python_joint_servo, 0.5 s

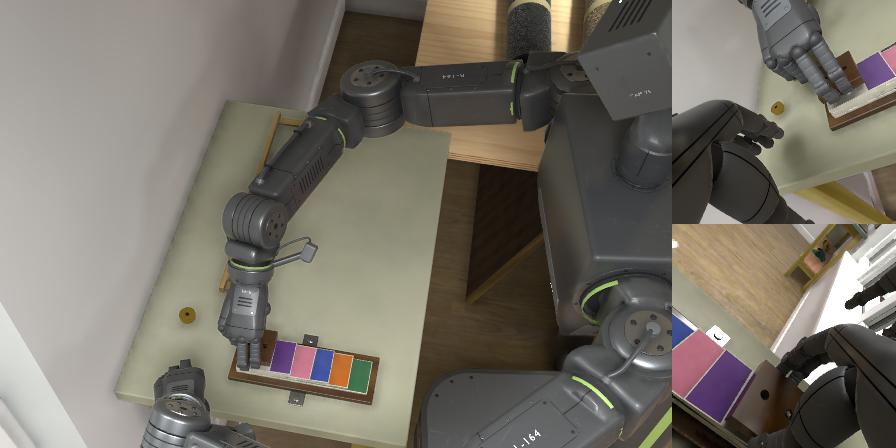R joints 75 15 -81 78 89 -57 -24, 533 79 54, 0 0 -100, 15 99 0, 48, tips 12 7 105, 20 68 105, 5 68 105, -9 35 47, -18 35 43. L joints 87 44 -94 68 127 -62 -65, 598 197 88, 1 -7 -100, -20 98 -7, 81, tips 13 10 103, 18 -89 104, 3 -90 105, -11 -90 102, -24 -88 86. Torso joints 666. Base. Camera 414 655 1117, 1 -60 -80, -100 -3 1
right.servo_j([1.310, 0.265, -1.417, 1.364, 1.552, -0.997, -0.418])
right.gripper.move(0.048)
right.move_thumb(0.012, 0.007, 0.105)
right.move_index(0.020, 0.068, 0.105)
right.move_middle(0.005, 0.068, 0.105)
right.move_ring(-0.009, 0.035, 0.047)
right.move_little(-0.018, 0.035, 0.043)
left.servo_j([1.517, 0.762, -1.637, 1.193, 2.219, -1.086, -1.136])
left.gripper.move(0.081)
left.move_thumb(0.013, 0.010, 0.103)
left.move_index(0.018, -0.089, 0.104)
left.move_middle(0.003, -0.090, 0.105)
left.move_ring(-0.011, -0.090, 0.102)
left.move_little(-0.024, -0.088, 0.086)
torso.move(0.666)
base.move(0.000, 0.000, 0.000)

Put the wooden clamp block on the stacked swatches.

right.servo_j([1.287, 0.259, -1.423, 1.347, 1.541, -0.981, -0.434])
right.gripper.move(0.034)
right.move_thumb(0.014, 0.032, 0.101)
right.move_index(0.019, 0.055, 0.103)
right.move_middle(0.005, 0.054, 0.102)
right.move_ring(-0.008, 0.035, 0.047)
left.servo_j([1.516, 0.761, -1.637, 1.192, 2.220, -1.086, -1.137])
